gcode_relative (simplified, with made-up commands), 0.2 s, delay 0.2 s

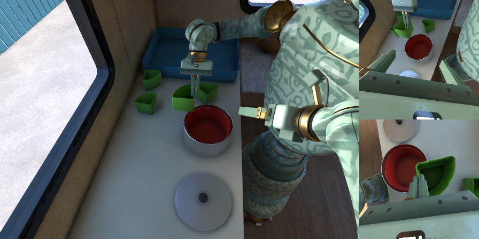R 410 -212 212, 24 44 -87, 88 -47 1, 2. L 339 53 355, 7 -74 -67, -89 26 -38, 110. Base. Camera 635 270 756, -19 -57 -80, -93 36 -3

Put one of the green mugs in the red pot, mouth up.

T1 G91 G1 X-10.1 Y9.1 Z-15.2 A0.0 B0.1 C-0.4 S0.2
